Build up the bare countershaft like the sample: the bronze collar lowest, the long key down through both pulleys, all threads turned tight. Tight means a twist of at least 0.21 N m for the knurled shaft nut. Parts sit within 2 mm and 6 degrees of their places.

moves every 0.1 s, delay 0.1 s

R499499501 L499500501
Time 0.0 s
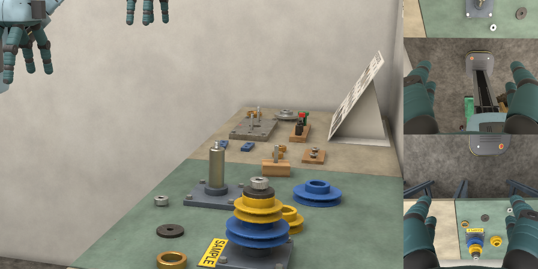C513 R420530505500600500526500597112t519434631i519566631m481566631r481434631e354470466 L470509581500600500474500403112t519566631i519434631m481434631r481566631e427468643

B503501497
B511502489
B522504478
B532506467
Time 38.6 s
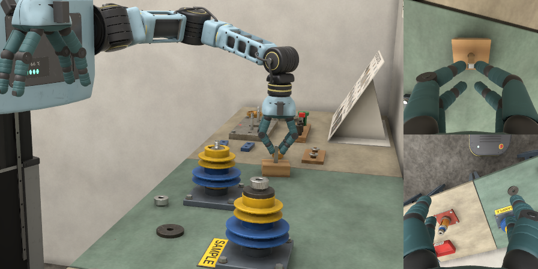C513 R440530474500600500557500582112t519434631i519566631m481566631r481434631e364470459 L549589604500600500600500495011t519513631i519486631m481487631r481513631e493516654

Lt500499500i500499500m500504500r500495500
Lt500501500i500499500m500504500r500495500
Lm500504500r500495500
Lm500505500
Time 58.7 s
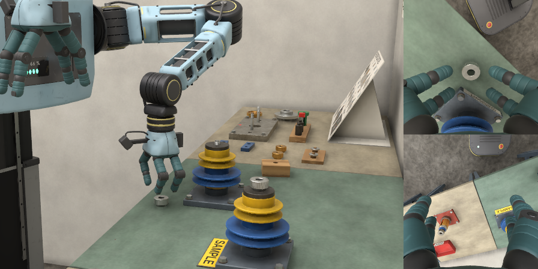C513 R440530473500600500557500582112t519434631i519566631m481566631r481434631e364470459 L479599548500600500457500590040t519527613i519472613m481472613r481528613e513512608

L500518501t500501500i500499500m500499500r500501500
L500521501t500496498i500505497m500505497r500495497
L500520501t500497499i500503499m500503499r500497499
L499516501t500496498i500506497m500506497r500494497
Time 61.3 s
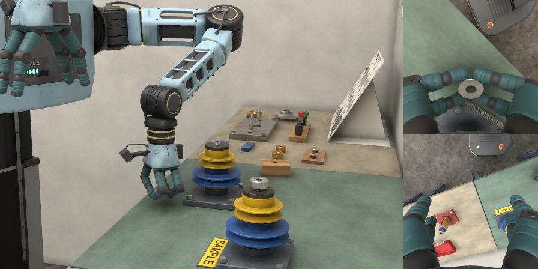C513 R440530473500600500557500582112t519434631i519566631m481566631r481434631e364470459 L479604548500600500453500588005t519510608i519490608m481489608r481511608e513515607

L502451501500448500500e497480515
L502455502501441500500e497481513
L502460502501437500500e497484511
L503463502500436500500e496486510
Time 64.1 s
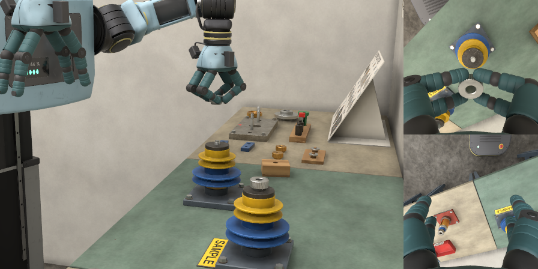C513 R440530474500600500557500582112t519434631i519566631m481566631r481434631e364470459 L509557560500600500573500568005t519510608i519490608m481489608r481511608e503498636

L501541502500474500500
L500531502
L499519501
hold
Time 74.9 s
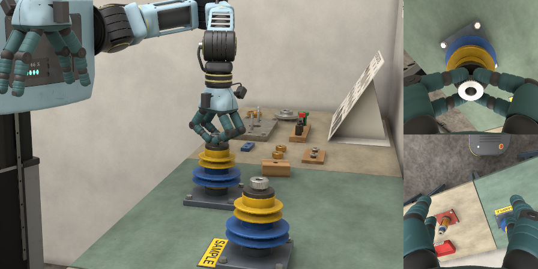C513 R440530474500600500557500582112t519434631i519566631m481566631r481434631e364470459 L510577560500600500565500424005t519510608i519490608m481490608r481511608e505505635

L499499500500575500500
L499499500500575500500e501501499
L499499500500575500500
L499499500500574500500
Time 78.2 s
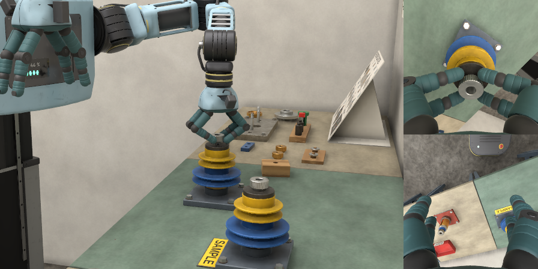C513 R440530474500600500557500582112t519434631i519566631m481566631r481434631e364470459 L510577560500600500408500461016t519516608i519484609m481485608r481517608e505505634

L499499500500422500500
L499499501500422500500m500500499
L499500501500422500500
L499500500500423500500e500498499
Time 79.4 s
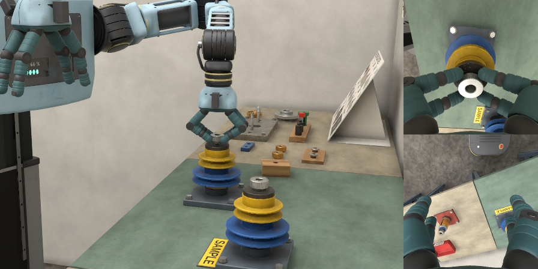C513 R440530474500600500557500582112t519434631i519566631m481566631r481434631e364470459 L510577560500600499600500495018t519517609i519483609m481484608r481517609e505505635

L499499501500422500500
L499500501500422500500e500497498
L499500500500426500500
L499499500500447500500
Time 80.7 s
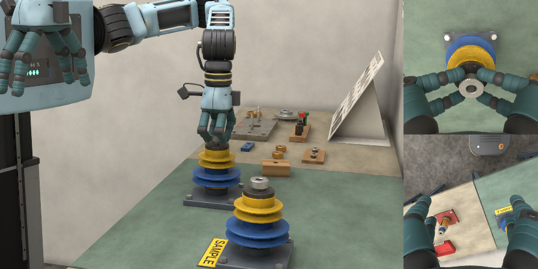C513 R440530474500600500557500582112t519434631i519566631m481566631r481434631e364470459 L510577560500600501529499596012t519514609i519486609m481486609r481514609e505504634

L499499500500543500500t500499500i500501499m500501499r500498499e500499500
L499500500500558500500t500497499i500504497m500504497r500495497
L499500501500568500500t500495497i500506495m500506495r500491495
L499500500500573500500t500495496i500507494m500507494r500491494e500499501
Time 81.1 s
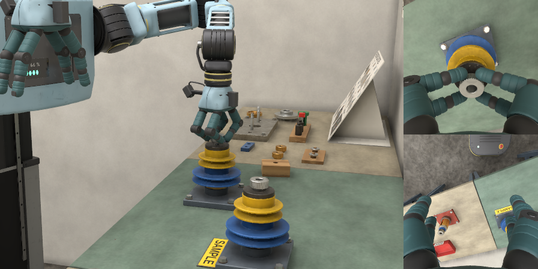C513 R440530474500600500557500582112t519434631i519566631m481566631r481434631e364470459 L509577560500600500566500575009t519513609i519488609m481488609r481513609e505504634

L499499500500574500500t500496497m500506495
L499499500500575500500i500506496r500494495
L499498500500575500500
L499498500500575500500e501501498
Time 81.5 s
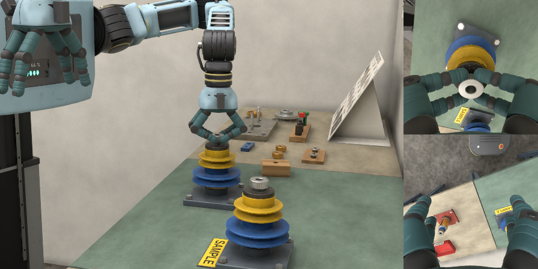C513 R440530474500600500557500582112t519434631i519566631m481566631r481434631e364470459 L510577560500600500600500501006t519511607i519489608m481490607r481511608e505504635

L499498500500575500500
L499499500500575499500
L499499500500575499500e500499499
L499498500500575500500
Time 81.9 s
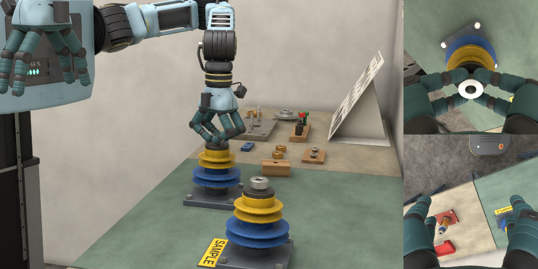C513 R440530474500600500557500582112t519434631i519566631m481566631r481434631e364470459 L510577560500600500565500424006t519511607i519489608m481490607r481511608e505505635

L499498500500575500500
L499498500500574500500
L499498500500574500500e500498500
L499498500500575500500
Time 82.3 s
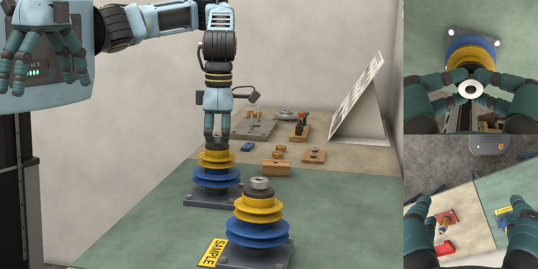C513 R440530474500600500557500582112t519434631i519566631m481566631r481434631e364470459 L510577560500600500485500401006t519511607i519489608m481490607r481511608e505506635

L499498499500575500500
L499499499500575500500
L499498500500575500500e501501497
L499498500500575500500
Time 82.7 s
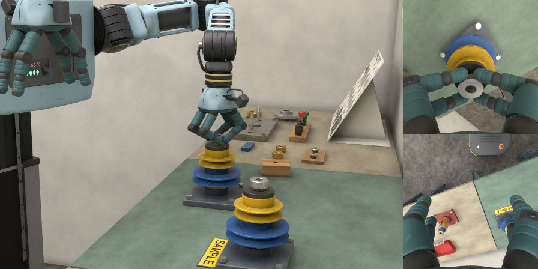C513 R440530474500600500557500582112t519434631i519566631m481566631r481434631e364470459 L510577560500600500415500447006t519511607i519489608m481490607r481511608e505506635

L499498499500575500500
L499498499500575500500e501500497
L499498500500575500500
L499498500500575499500
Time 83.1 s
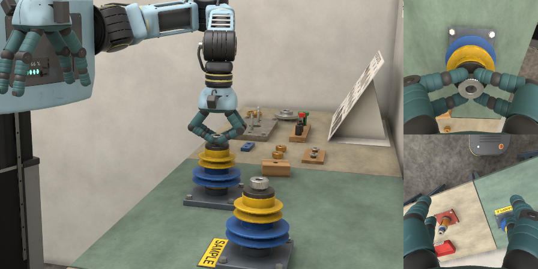C513 R440530474500600500557500582112t519434631i519566631m481566631r481434631e364470459 L510577560500600500405500531006t519511607i519489608m481490607r481511608e506506635

L499498500500575499500e500499497
L499498500501571499500
L499498500501550500500
L499498500501527500500
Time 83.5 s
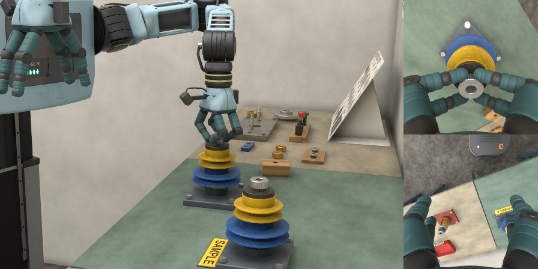C513 R440530474500600500557500582112t519434631i519566631m481566631r481434631e364470459 L510577560500600500461500592006t519511607i519489608m481490607r481511608e505506635

L499498500500511500500
hold
hold
hold
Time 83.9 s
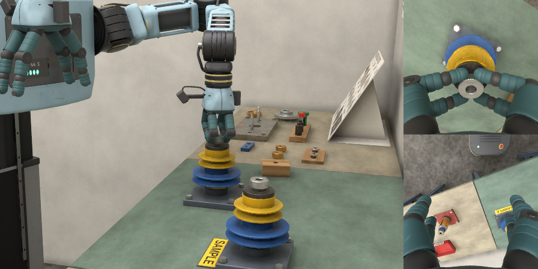C513 R440530474500600500557500582112t519434631i519566631m481566631r481434631e364470459 L510577560500600500484500599006t519511607i519489608m481490607r481511608e506506635

hold
L499498500500498500500t500498498i500505496m500504497r500495496
L499498500500492500500t500501500i500501499m500500499r500499499
L499498500500471500500t500505501i500496500m500495501r500504500
L499498500500449500500t500505501i500494501m500493501r500506501e500496499
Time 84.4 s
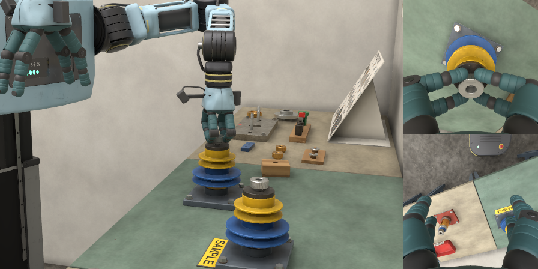C513 R440530474500600500557500582112t519434631i519566631m481566631r481434631e364470459 L510577560500600500482500598007t519512608i519489608m481490607r481511608e506506635

L499499500500433500500t500505501i500493501m500493501r500506501
L498500500500426500500t500503501m500496501r500505501
L498500501500423500500t500501501i500498501m500499501r500502501
L499500501500422500500e500498501
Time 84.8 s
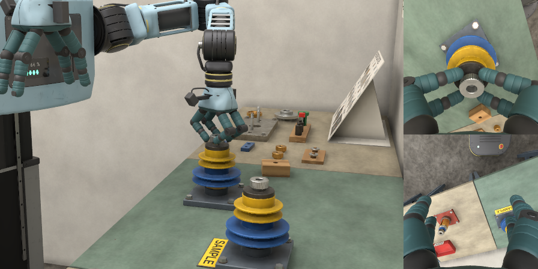C513 R440530474500600500557500582112t519434631i519566631m481566631r481434631e364470459 L510577560500600500425500566019t519517609i519483609m481483609r481517609e506506634

L499499501500422500500t500499500i500501500r500499500
L499499500500423500500
L499499500500423500500
L499500501499423500500e499497500
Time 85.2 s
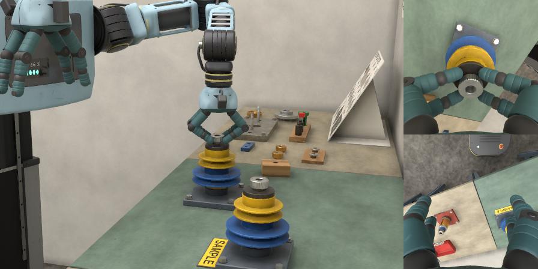C513 R440530474500600500557500582112t519434631i519566631m481566631r481434631e364470459 L510577560500600500402500482019t519517609i519483609m481483609r481517609e506506634

L499500501499422500500
L499499501500422500500
L499499500500422500500
L499499500500423500500
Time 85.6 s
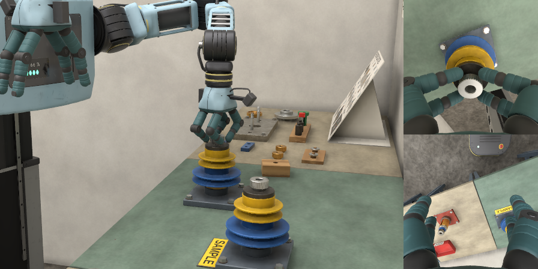C513 R440530474500600500557500582112t519434631i519566631m481566631r481434631e364470459 L510577560499600500452499412018t519517609i519483609m481483609r481517609e505505635

L499500500500423500500e500497500
L499500501500423500500
L499499501500422500500
L499499501500422500500
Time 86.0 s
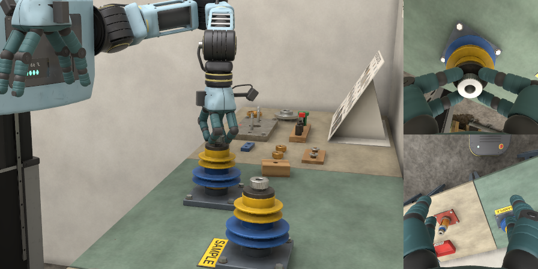C513 R440530474500600500557500582112t519434631i519566631m481566631r481434631e364470459 L510577560500600499539500408018t519517609i519483609m481483609r481517609e505505635

L499499500500422500500e501499497
L499500500500423500500
L499500500500423500500e501497496
L499500500500423500500
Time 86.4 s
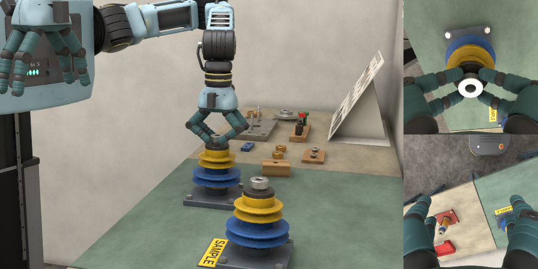C513 R440530474500600500557500582112t519434631i519566631m481566631r481434631e364470459 L510577560500600500596500473018t519517609i519483609m481483609r481517609e505505635

L499499501500422500500
L499499501500422500500e500497498
L499499501500422500500
L499500500500427500500
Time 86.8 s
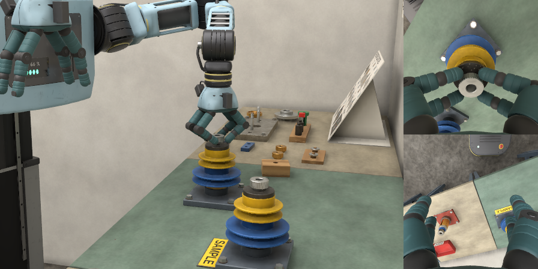C513 R440530474500600500557500582112t519434631i519566631m481566631r481434631e364470459 L510577560501600500581499558018t519517609i519483609m481483609r481517609e505504634

L499500500499448500500
L499500500499471500500
hold
hold
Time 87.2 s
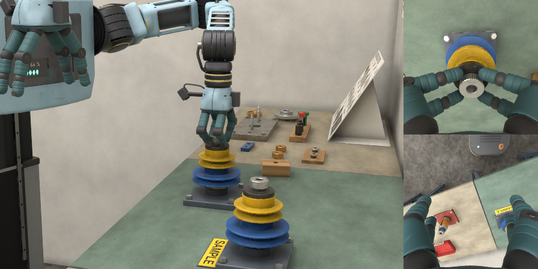C513 R440530474500600500557500582112t519434631i519566631m481566631r481434631e364470459 L510577560500600500528500596018t519517609i519483609m481483609r481517609e505504634

hold
hold
L499499501500503500500t500495500i500505500m500505500r500495500
L499499501500507500500
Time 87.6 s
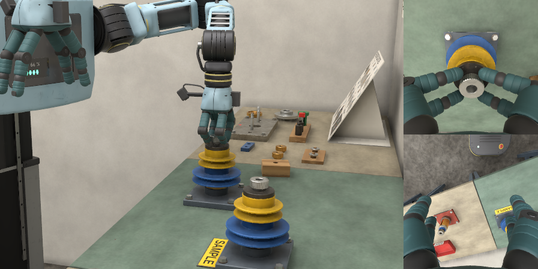C513 R440530474500600500557500582112t519434631i519566631m481566631r481434631e364470459 L510577560500600500525500597018t519517609i519483609m481483609r481517609e505504634

L499499501500516500500t500495500i500505500m500505500r500495500e500497498
L499500500500526500500t500501500i500505500m500505500r500500499
L499500500500543500500t500499498i500502498m500502498r500498498
L499500500501558500500t500497497i500504496m500504496r500495496
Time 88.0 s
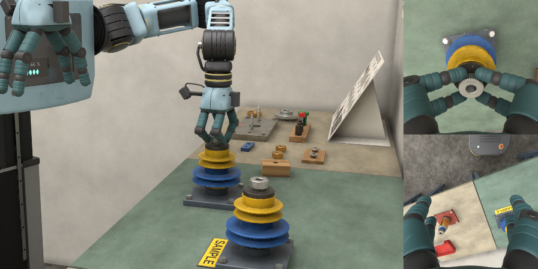C513 R440530474500600500557500582112t519434631i519566631m481566631r481434631e364470459 L510577560500600500545500589009t519513610i519488610m481488610r481514610e505504634

L499500501501569500500t500494496i500506495m500505495r500491495e501501499
L499499500500573500500m500506496r500492495
L499498500500574500500i500506496
L499498500500575500500r500495497e500499500
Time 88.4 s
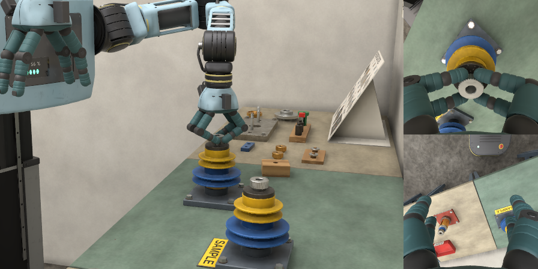C513 R440530474500600500557500582112t519434631i519566631m481566631r481434631e364470459 L510577560500600500595500532006t519511608i519489608m481490608r481511608e505504634

L499498500500575499500
L499498500500575499500
L499498500500575500500
L499498500500575500500e500499499
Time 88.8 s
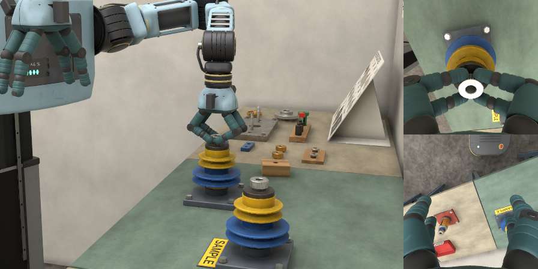C513 R440530474500600500557500582112t519434631i519566631m481566631r481434631e364470459 L510578560500600500586500449006t519511608i519489608m481490608r481511608e505505635

L499498500500575500500
L499498500500575500500
L499498500500575500500
L499498500500575500500e500498500
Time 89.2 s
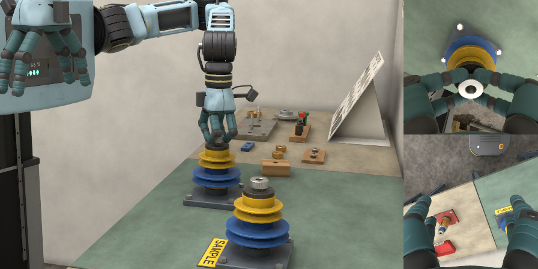C513 R440530474500600500557500582112t519434631i519566631m481566631r481434631e364470459 L510578560500600500517500401006t519511608i519489608m481490608r481511608e505505635

L499498500500575500500
L499498499500575499500
L499498499500575500500
L499498500500575500500e501501498
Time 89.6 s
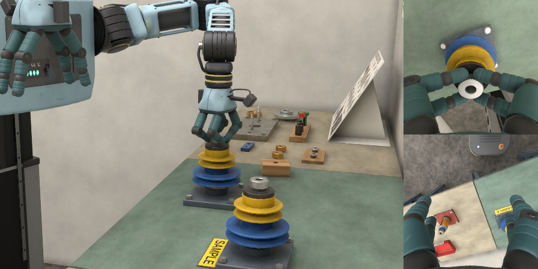C513 R440530474500600500557500582112t519434631i519566631m481566631r481434631e364470459 L510578560500600500436500423006t519511608i519489608m481490608r481511608e505505635

L499498500500575500500
L499498500500575500500
L499498500500574500500e500499499
L499498499500574500500
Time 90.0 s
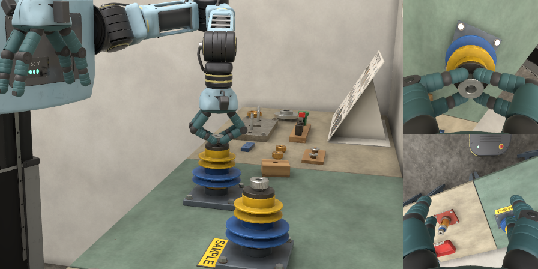C513 R440530474500600500557500582112t519434631i519566631m481566631r481434631e364470459 L510578560500600500400500499005t519511608i519489608m481490608r481511608e506506635

L499498499500575500500
L499498500500575500500e500498500
L499498500500575500500
L499498500500571500500
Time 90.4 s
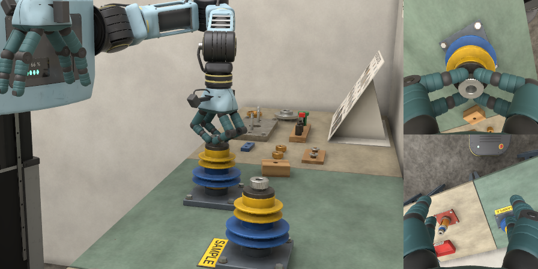C513 R440530474500600500557500582112t519434631i519566631m481566631r481434631e364470459 L510578560500600500434500575005t519511608i519490608m481490608r481511608e506506635

L499498500500551500500
L499498500500528500500
hold
hold
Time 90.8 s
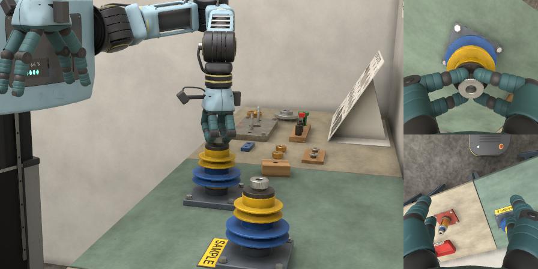C513 R440530474500600500557500582112t519434631i519566631m481566631r481434631e364470459 L510578560500600500483500599005t519511608i519490608m481490608r481511608e506506635

hold
hold
L499498500500498500500t500499499i500503498m500503498r500497498
L499498500500492500500t500500501i500500501m500501500r500501500
L499498500500472500500t500502500i500498500m500498500r500502500
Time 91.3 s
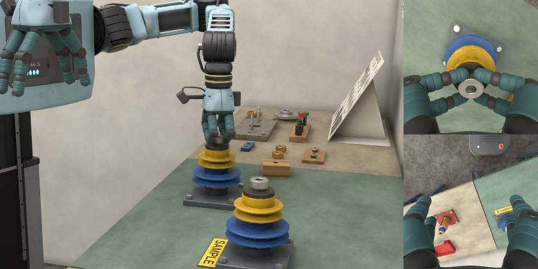C513 R440530474500600500557500582112t519434631i519566631m481566631r481434631e364470459 L510578560500600500484500599006t519511608i519489608m481490608r481511608e506507635

L499499500500449500500t500504500i500496500m500496500r500504500e500496498
L499499500500433500500t500504499i500496499m500496499
L499499500500426500500
L498499501500423500500r500502499
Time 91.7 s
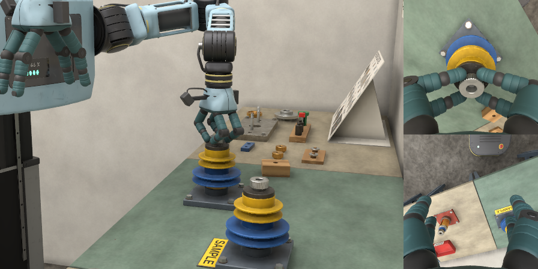C513 R440530474500600500557500582112t519434631i519566631m481566631r481434631e364470459 L510577560500600500441500581013t519515609i519486608m481486609r481514609e505506635

L498500501500423500500i500499500m500499500e500498500
L498500501500422500500
L499500500500423500500
L499499500500422500500
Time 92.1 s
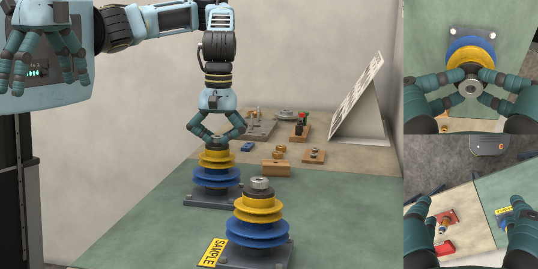C513 R440530474500600500557500582112t519434631i519566631m481566631r481434631e364470459 L510578560500600500400500505016t519516608i519485608m481485608r481516608e505506635

L499499500500422500500e500497501
L499499501499422500500
L499499501500423500500t500499500
L499499500500423500500
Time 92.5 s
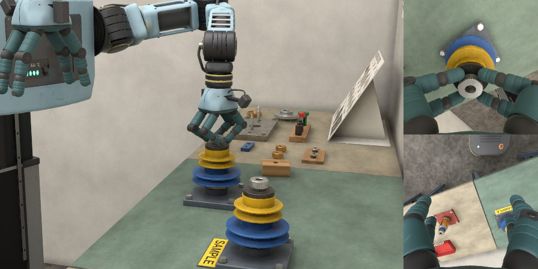C513 R440530474500600500557500582112t519434631i519566631m481566631r481434631e364470459 L510577560500600500434500425016t519516608i519485608m481485608r481516608e505505635

L499500500500423500500e501499497
L499500500500422500500t500501500i500499500m500499500r500500501
L499500500500422500500t500501500
L499499500500422500500e500496498
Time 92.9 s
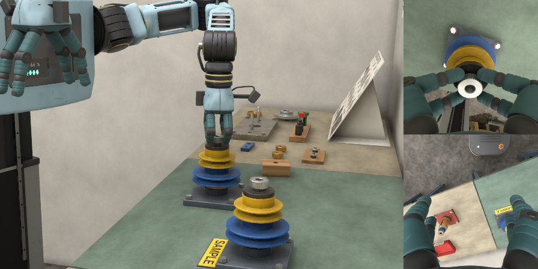C513 R440530474500600500557500582112t519434631i519566631m481566631r481434631e364470459 L510577560500600500517500401015t519516608i519484608m481484608r481516608e505505635

L499499501500423500500
L499499501500423500500
L499500501500423500500
L499500500500422500500t500500501i500500501e501498496
